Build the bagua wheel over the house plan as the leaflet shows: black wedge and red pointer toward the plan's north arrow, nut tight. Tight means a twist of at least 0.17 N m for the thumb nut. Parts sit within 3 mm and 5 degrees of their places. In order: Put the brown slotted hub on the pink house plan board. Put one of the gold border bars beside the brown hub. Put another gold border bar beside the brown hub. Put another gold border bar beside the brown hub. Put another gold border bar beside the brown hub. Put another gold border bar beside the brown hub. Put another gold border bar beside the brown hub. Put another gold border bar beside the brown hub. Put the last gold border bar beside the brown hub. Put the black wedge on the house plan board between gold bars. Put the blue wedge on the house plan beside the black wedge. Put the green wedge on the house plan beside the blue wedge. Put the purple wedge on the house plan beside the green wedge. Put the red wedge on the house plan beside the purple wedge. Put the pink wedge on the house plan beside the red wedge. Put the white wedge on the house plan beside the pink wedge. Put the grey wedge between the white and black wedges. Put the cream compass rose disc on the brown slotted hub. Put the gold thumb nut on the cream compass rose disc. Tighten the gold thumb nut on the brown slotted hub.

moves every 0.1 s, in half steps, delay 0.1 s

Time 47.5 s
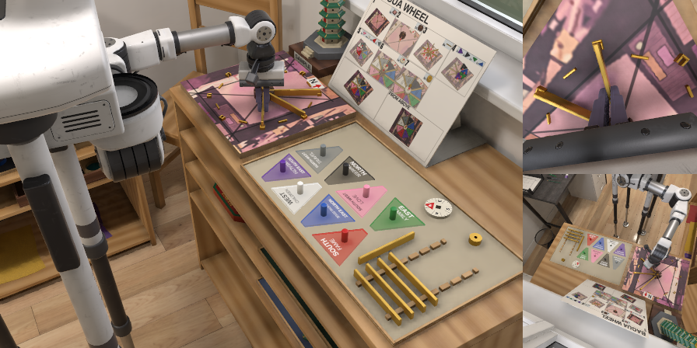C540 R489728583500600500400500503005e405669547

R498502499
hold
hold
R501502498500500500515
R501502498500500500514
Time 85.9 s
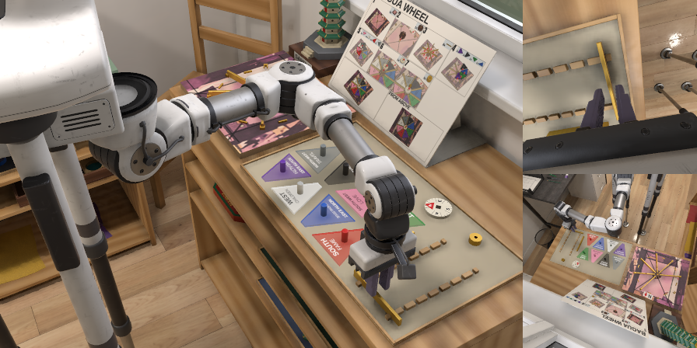C540 R541728433500600500413500451019e504669516

R500520500
R500510500
hold
hold
R500500500500500500481
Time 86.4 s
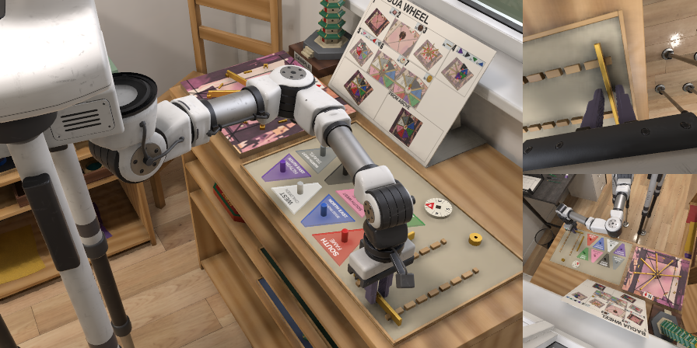C540 R541733432500600500413500451019e504671516

hold
hold
hold
hold
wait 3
R500474500
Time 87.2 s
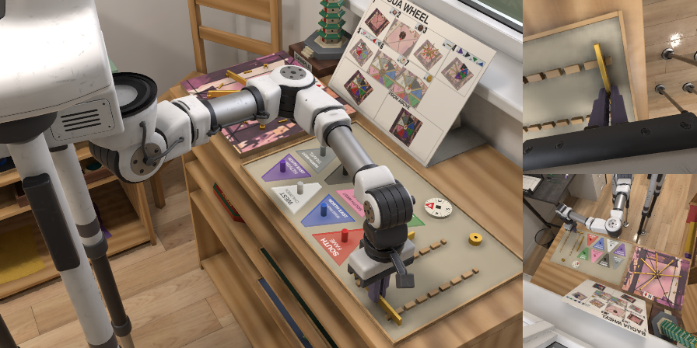C540 R541733432500600500413500451005e504671516

R499448504
R496430522e489474517
R487428546500502500500
R478444581500504500500
R470466608499506502500
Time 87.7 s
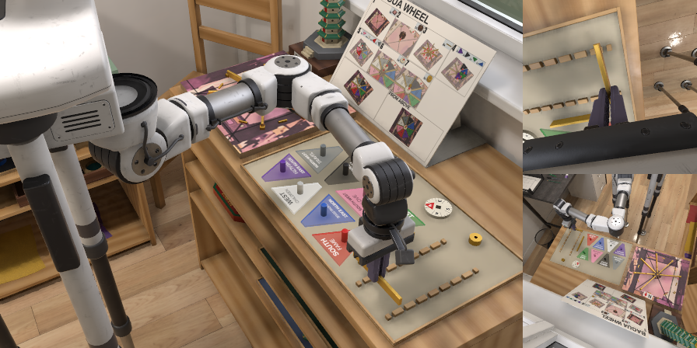C540 R539720437501600500413501451005e501666520

R467486621500508503500
R464496624502510501500
R464500624502510501500e392506568
R464500624500510500500e386512559
R464500624500510500500e388506547
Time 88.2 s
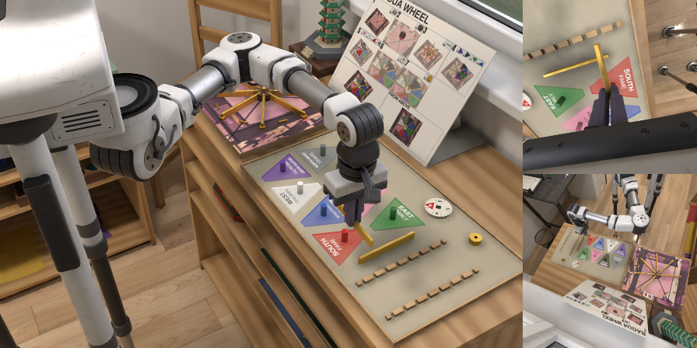C540 R531715468501600500409500458005e476664540

R465500627502510501500e385502540
R463500626502510501500
R466500625502512501500
R465502624500512500500
R465500624500512500500
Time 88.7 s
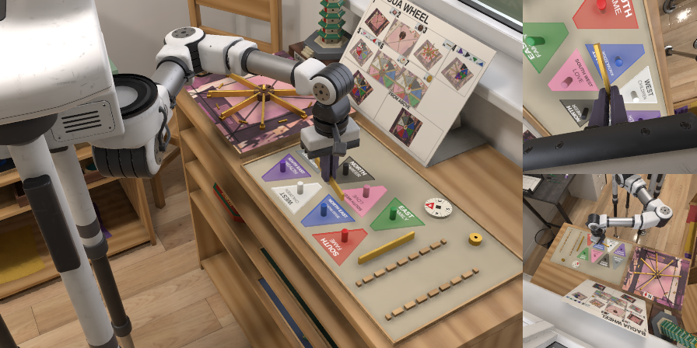C540 R523715502501600500406500467005e446665550

R465500624502512501500e420504502
R466500625502512501500
R465500624500512500500
R465500624500512500500
R465500624502512501500
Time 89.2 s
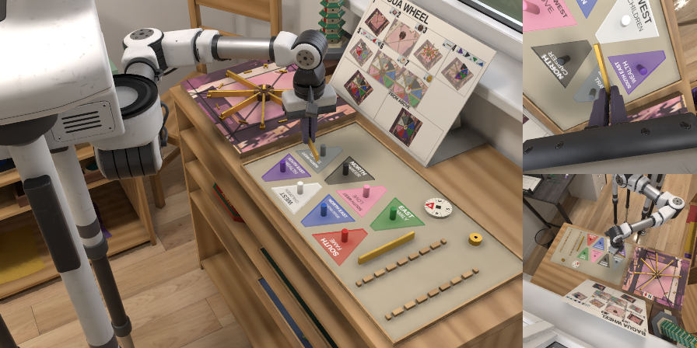C540 R514715535501600500402500478005e424666551

R466500623502512501500
R465500624500512500500e475498496
R465500624500512500500e487504497
R465500624502510501500
R467500624502510501500
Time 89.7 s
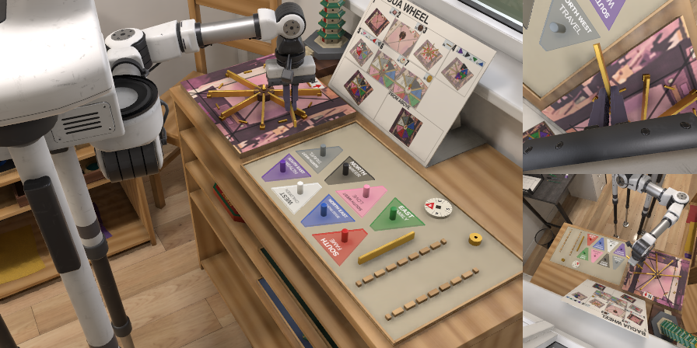C540 R505715568500600499401500489005e416665550

R467502624502510501500
R466502625501510498500
R466502625501510498500
R467502624502510501500
R469506618502508501500
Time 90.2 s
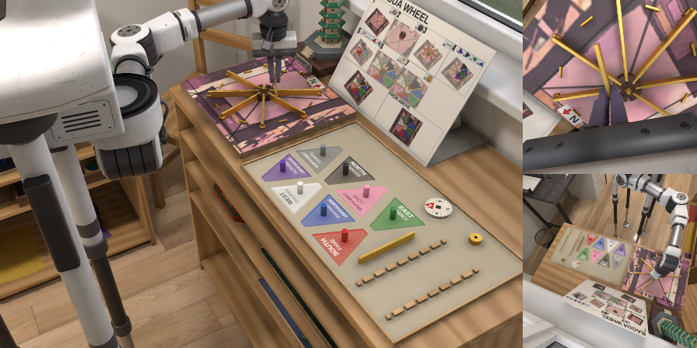C540 R496715602501600499400501498005e421663551

R474512606503506500500
R482524575503504500500
R491530541
R499522517
hold
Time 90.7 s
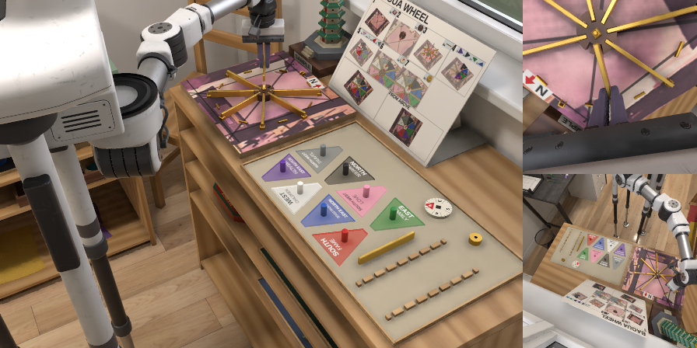C540 R490720625500600500400500503005e437663551

hold
R500500500
R500502500
R501504498
R501508498
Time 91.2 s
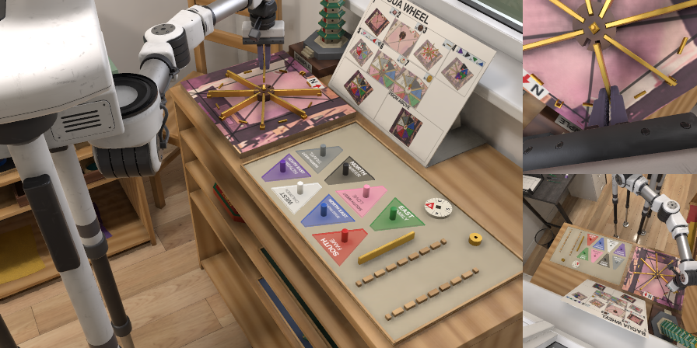C540 R490721626500600500400500503005e438664551

R501512498
R500516500
R501516498
R500514497
R500512497
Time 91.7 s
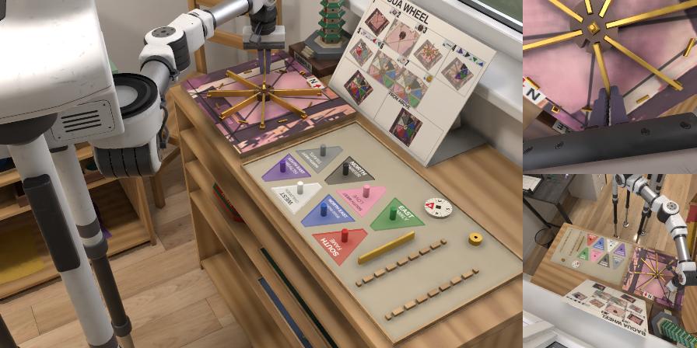C540 R490725625500600500400500503005e437665551

R501512498
R500512500
R500512500
R502508501
R502504501
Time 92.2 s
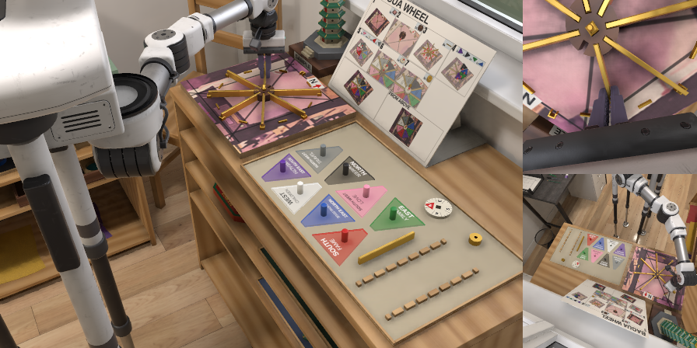C540 R490728625500600500400500502005e437667551

R500502500
hold
hold
R500502500500500500515
R500502500500500500514
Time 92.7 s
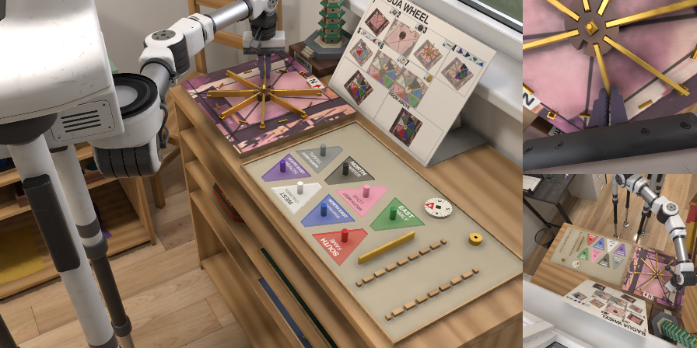C540 R490728625500600501400500502005e437667551

hold
hold
hold
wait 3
R501476498
R503456492500498500500
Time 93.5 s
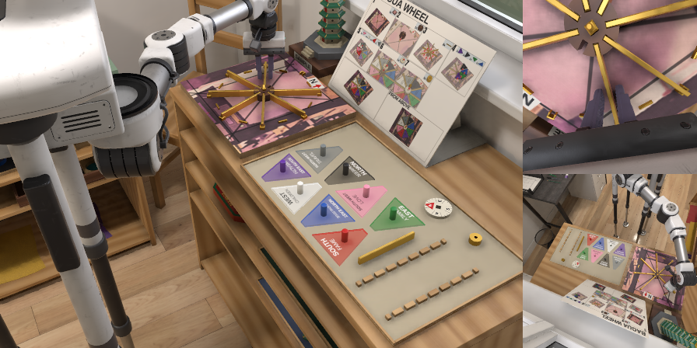C540 R490728625500600501400500502019e437667551

R513448470500492500500
R524458440500486500500
R536472411500476500500e441498497
R542488391500468500500e447512497
R546498381500462500500
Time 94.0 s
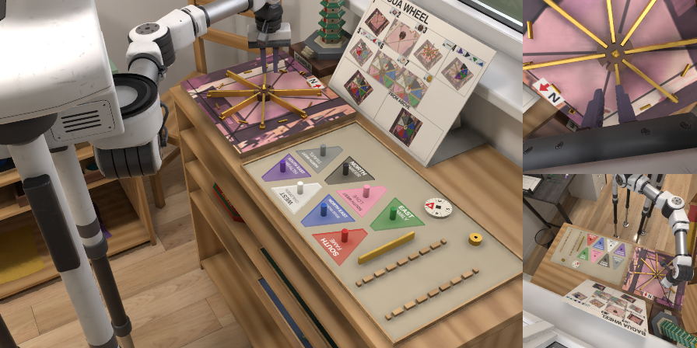C540 R495718613500600501400500492019e428663551

R546498379498458499500
R546500379497454500500
R547500380497452500500
R549502378500450500500
R549500378500448500500
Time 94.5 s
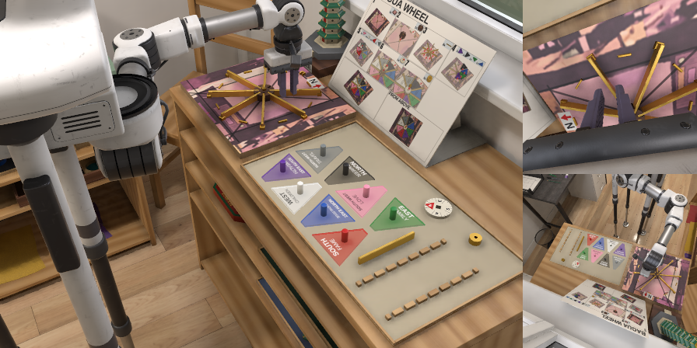C540 R507717579500600501413500451019e421666551

R549500378498446499500
R549500378498446499500
R547502380498446499500e539514502
R547500380500444500500e552514502
R547500380500444500500
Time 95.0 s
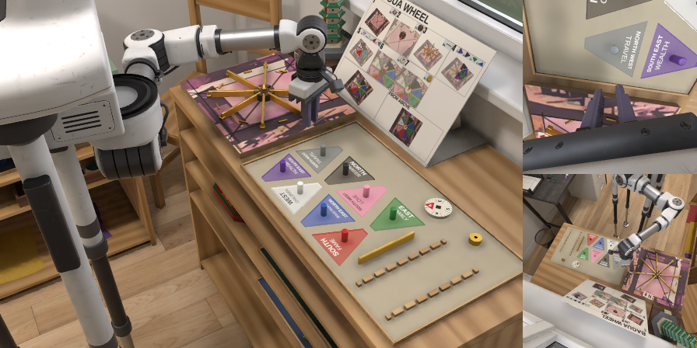C540 R518717550500600501442501419019e427667551

R547500380500444500500
R546500381498446499500
R546500381498446499500
R546500381498448499500
R547500380500450500500
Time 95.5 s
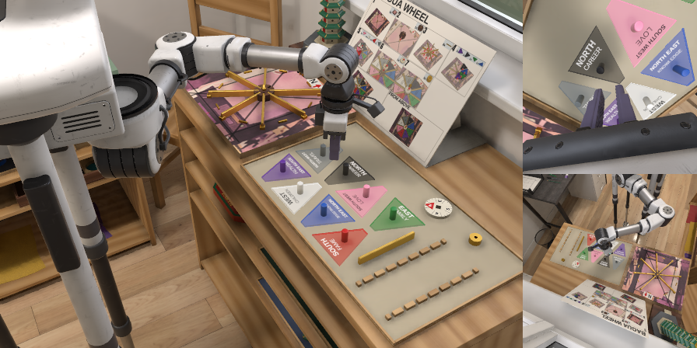C540 R530717518500600500488500401019e446668550

R547500380500452500500e595508475
R547500380500454500500e600512466
R546500381498456499500e596506461
R547502384498460499500e598500452
R543508389500464500500e594500447
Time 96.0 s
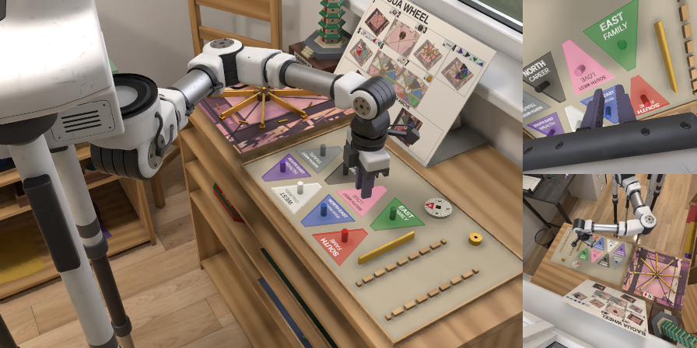C540 R543717483500600500534500406019e476669539

R540516399501472498500e580506448
R528528431501482498500
R514532463
R504522485498498499500
hold
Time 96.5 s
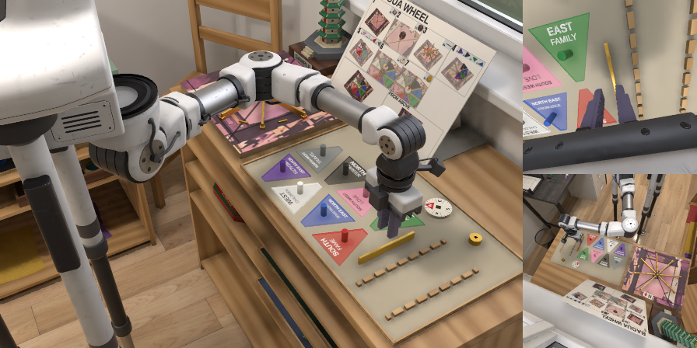C540 R550723464500600501550501414019e489671531

hold
hold
hold
R501504498
R501510498
R501516496
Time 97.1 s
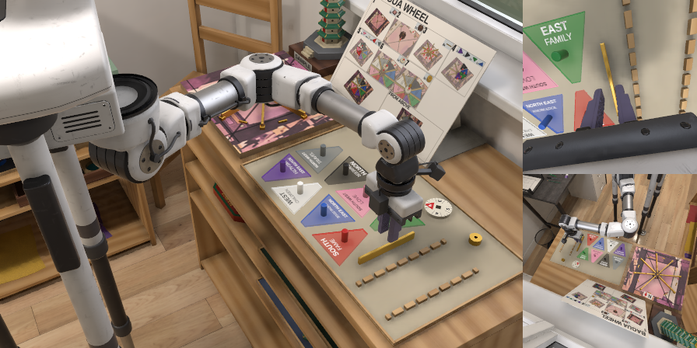C540 R550724463500600500550500414019e489672531

R501520496500502500500
R500526497
R498530499
R500526500
R500518500
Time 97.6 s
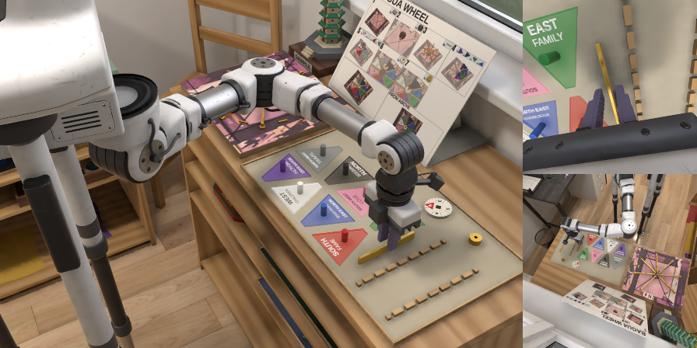C540 R550730463500600500550500413019e489675530

R500510500
hold
hold
R500500500500500500481
hold
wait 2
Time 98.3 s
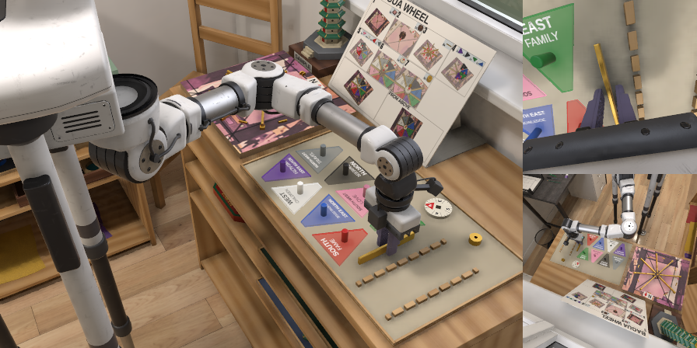C540 R550732463500600500550500413019e489676530

hold
hold
hold
hold
R500474500
R499446504
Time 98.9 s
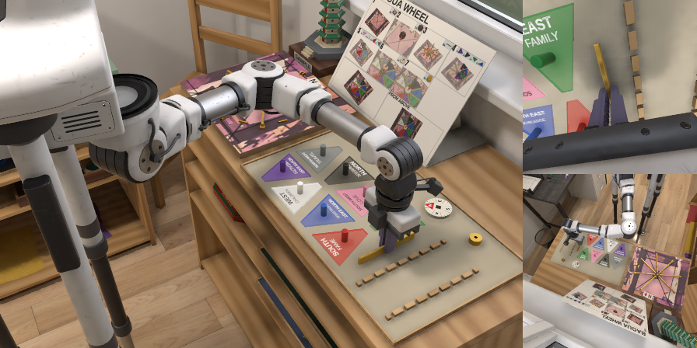C540 R550732463500600500550500413005e489676530

R493426525
R485426552500498500500
R475446584499496502500e441482543
R467472611499496502500e421494550
R462490625499496502500e408500550
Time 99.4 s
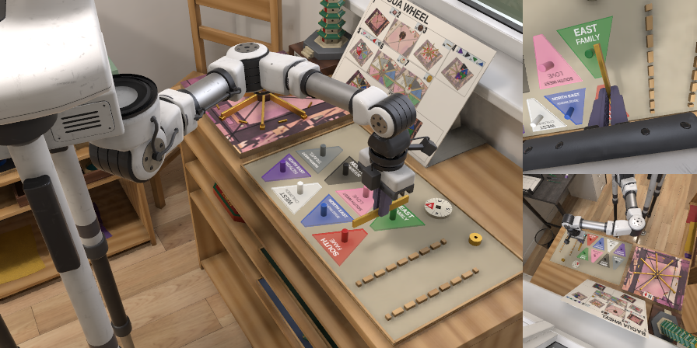C540 R546716476500600500551500414005e482668536

R462496627500496500500e404498545
R462500627502494501500e405504538
R462500627502494501500
R462500627500494500500
R462500627500494500500
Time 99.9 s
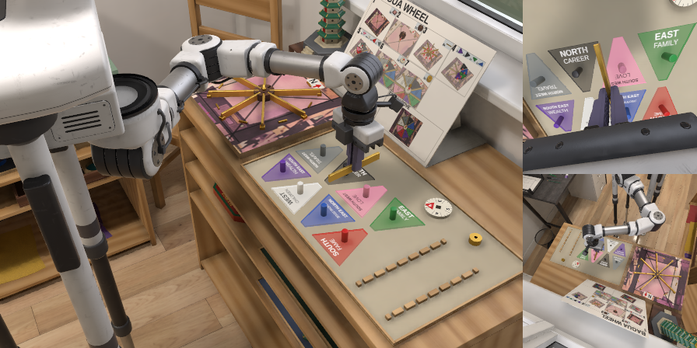C540 R537715510500600500555500416005e457669548

R462500627502492501500
R462500627502492501500
R462502627500494500500e442498506
R462500627500494500500e455502503
R462500627502492501500
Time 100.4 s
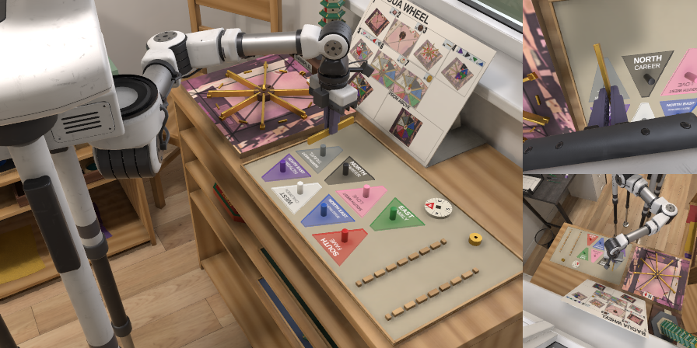C540 R527716544500600499560499420005e439668551

R462500627502492501500
R462502627501494498500
R462500627501494498500
R462500627502494501500
R462500627502494501500
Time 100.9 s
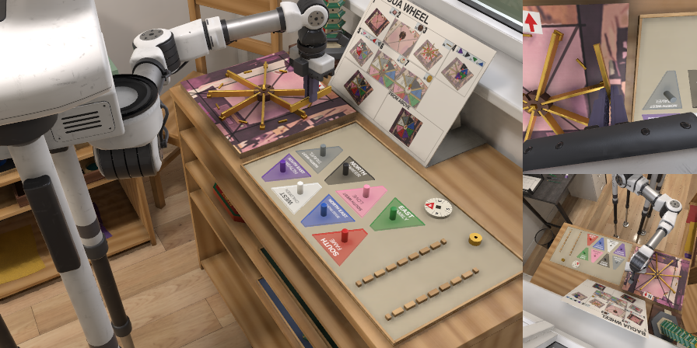C540 R518715578500600499565499424005e431667551

R462502627502494501500
R463502626
R467506621501496498500
R471512609501496498500
R478524577
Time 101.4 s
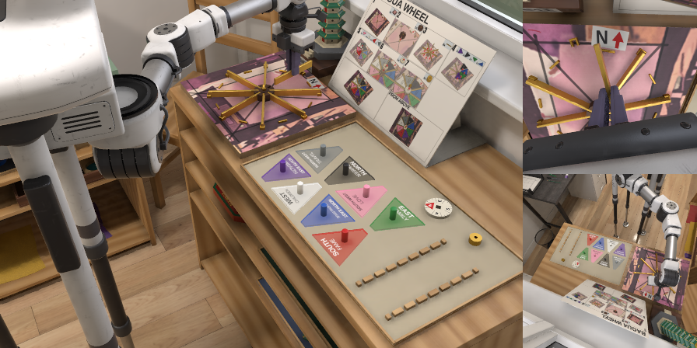C540 R508716611500600499568499427005e439663551

R489530544
R497524518502500501500
hold
hold
hold
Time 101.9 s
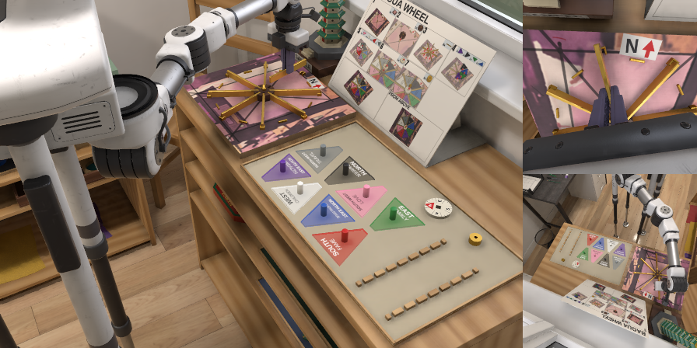C540 R506721620500600500569500427005e449664550

R496502495501500498500
R493506489504500498500
R492510491
R496514495
R500516497498500499500
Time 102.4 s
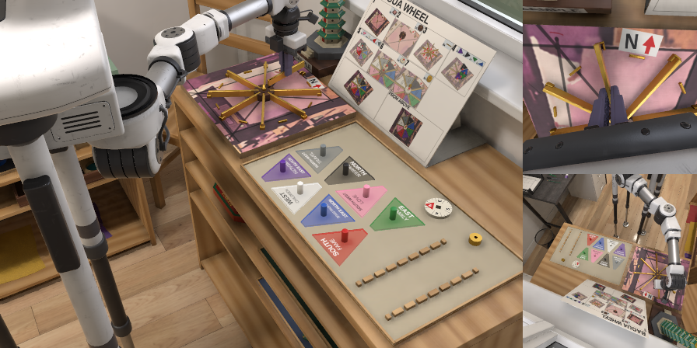C540 R505723618501600502569501427005e443666551

R498516499
R498514499
R498512499
R500512500
R500510500
